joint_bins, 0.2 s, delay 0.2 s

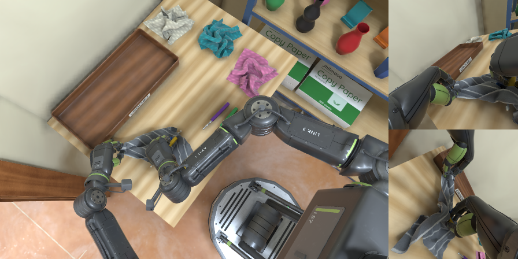R joints 79 -2 -90 77 34 -102 73, 539 28 61, 4 -39 -92, 99 -8 7, 8, tips 15 36 124, 21 60 125, 4 59 124, -13 55 121, -27 56 109. L joints 63 28 -55 59 94 -51 -23, 653 113 66, 0 -40 -92, -77 59 -26, 0, tips 16 -44 122, 21 -57 125, 4 -54 124, -12 -52 122, -27 -54 109. Torso joints 382. Base. Camera 375 97 933, 14 -21 -97, -81 -59 1

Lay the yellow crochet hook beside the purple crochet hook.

129 130 128 131 129 128 128 0 129 129 128 128 128 128 128 128 128 128 128 128 128 128 128 128 128 128 128 128 128 128 0 128 128 128 128 128 128 128 128 128 128 128 128 128 128 128 127 128 128 128
